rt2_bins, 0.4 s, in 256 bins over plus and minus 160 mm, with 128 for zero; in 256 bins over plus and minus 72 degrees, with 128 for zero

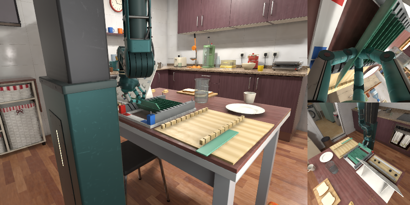R 264 244 104, 58 2 -81, 81 3 59, 0, tips 0 -12 150, 6 3 147, -6 3 147. Base. Camera -252 -448 322, 64 73 -26, 75 -66 -2

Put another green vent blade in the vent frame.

0 127 128 128 128 130 128 242 128 128 128 128 128 128 128 128 128 128 128 128
